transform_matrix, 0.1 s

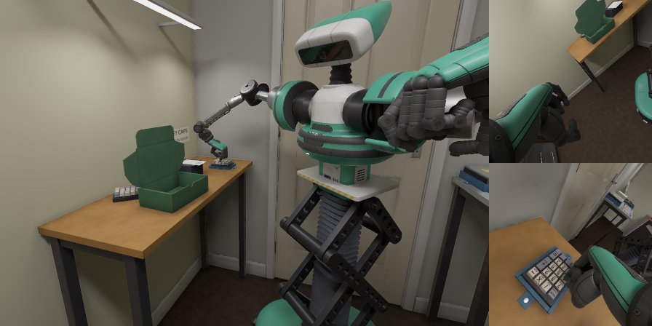R 173 -676 47, -6 -14 -99, -90 44 0, 0, tips 21 44 80, 18 44 123, 6 44 75, -10 40 66, -22 38 60. L 327 445 324, 1 0 -100, -65 76 -1, 16, tips 17 -25 107, 17 -69 108, 7 -43 74, -10 -40 66, -21 -39 60. Base. Camera 639 602 392, -42 -87 -26, -90 43 0
right matrix: -0.439 -0.896 -0.063 0.173 -0.885 0.444 -0.137 -0.676 0.151 -0.004 -0.988 0.047; gripper: 0.000; thumb: 0.021 0.044 0.080; index: 0.018 0.044 0.123; middle: 0.006 0.044 0.075; ring: -0.010 0.040 0.066; little: -0.022 0.038 0.060
left matrix: -0.761 -0.648 0.013 0.327 -0.648 0.761 -0.004 0.445 -0.007 -0.012 -1.000 0.324; gripper: 0.016; thumb: 0.017 -0.025 0.107; index: 0.017 -0.069 0.108; middle: 0.007 -0.043 0.074; ring: -0.010 -0.040 0.066; little: -0.021 -0.039 0.060
base: 0.000 0.000 0.000

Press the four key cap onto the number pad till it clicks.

right matrix: -0.439 -0.897 -0.060 0.175 -0.887 0.443 -0.129 -0.679 0.142 -0.003 -0.990 0.034; thumb: 0.021 0.044 0.081; index: 0.017 0.048 0.125; middle: 0.006 0.043 0.074
left matrix: -0.761 -0.648 0.011 0.329 -0.648 0.761 0.001 0.439 -0.009 -0.006 -1.000 0.326; index: 0.016 -0.070 0.107; little: -0.022 -0.040 0.059
